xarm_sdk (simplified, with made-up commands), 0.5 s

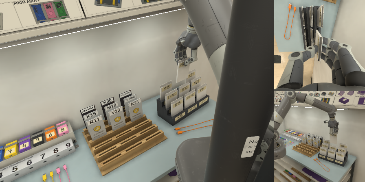R 690 -1 337, 21 14 -97, 82 51 25, 1, tips 0 -14 175, 30 11 177, 0 10 178, -30 10 177. Camera -204 263 735, 85 2 -53, -5 -99 -11
arm.set_servo_cartesian([690.5, -0.7, 337.2, 165.7, -0.6, 122.0])
arm.set_gripper_position(6)
arm.move_thumb(0.0, -13.9, 175.1)
arm.move_index(30.3, 11.0, 177.5)
arm.move_middle(0.0, 10.5, 177.8)
arm.move_ring(-30.3, 10.1, 177.5)

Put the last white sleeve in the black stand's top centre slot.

arm.set_servo_cartesian([721.3, 12.7, 273.5, 169.1, 0.1, 122.6])
arm.set_gripper_position(0)
arm.move_thumb(0.0, 6.9, 164.8)
arm.move_index(30.3, 0.9, 173.7)
arm.move_middle(0.0, -1.1, 173.2)
arm.move_ring(-30.3, -0.3, 173.3)
